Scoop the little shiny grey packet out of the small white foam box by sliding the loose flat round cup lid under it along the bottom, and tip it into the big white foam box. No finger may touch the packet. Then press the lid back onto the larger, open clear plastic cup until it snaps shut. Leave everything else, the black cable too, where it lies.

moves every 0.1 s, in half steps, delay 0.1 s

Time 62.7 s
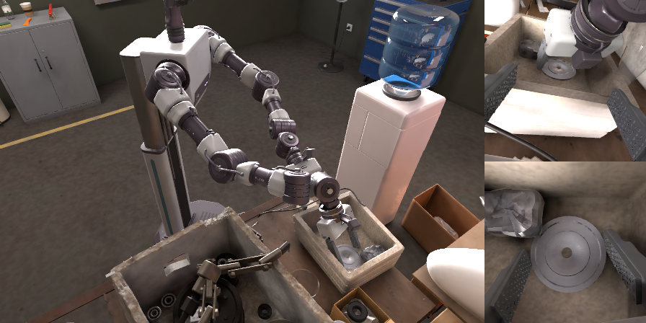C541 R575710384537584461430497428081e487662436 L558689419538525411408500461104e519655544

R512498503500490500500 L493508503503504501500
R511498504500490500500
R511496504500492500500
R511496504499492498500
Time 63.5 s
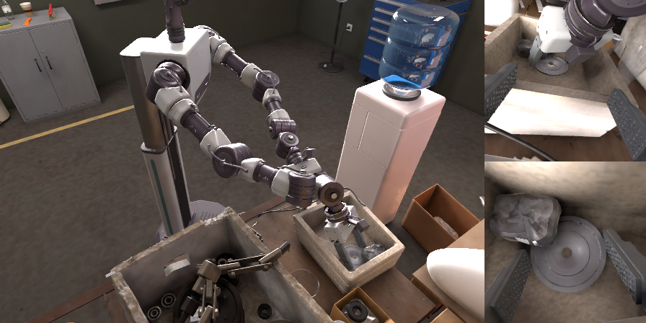C541 R580710383542584465439498421081e490657436 L558689419537524410408500462104e519656544

R506498504
hold
R497498503
hold
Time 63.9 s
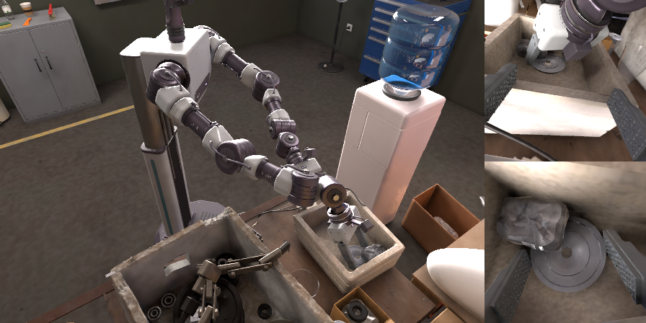C541 R582710383543584467442498419081e492654437 L558689419537524410408500462104e519656544

hold
hold
hold
R495498504
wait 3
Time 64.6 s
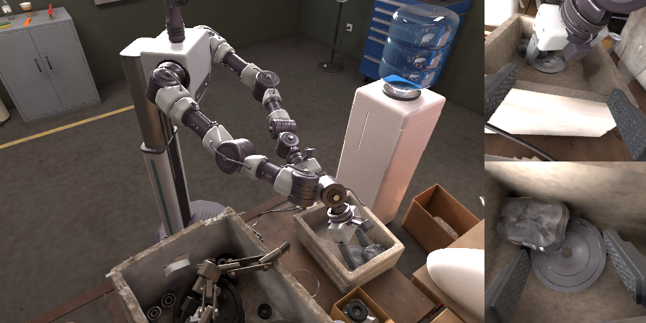C541 R582710383543584467442498419081e492654437 L558689419537524410408500462104e519656544

R496498506501498497500
R497498508502496495500
R501498508502492495500
R504496509499488494500
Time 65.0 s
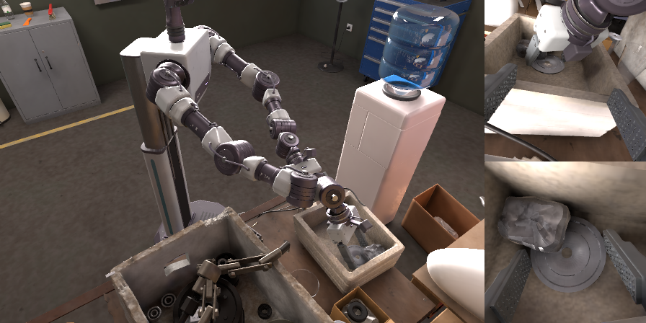C541 R582710384545583468443499418081e491655436 L558689419537524410408500462104e519656544

R507496510498488495500
R507496510497488493500
R509496511497490493500
R509498509497490493500
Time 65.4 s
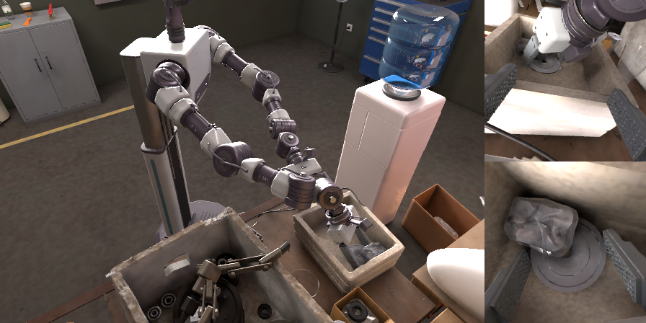C541 R584710385551581471450500414081e490656436 L558689419537524410408500462104e519656544

R509498509495492494500
R506498508497492493500
R506498508497494493500
R506498508497496493500
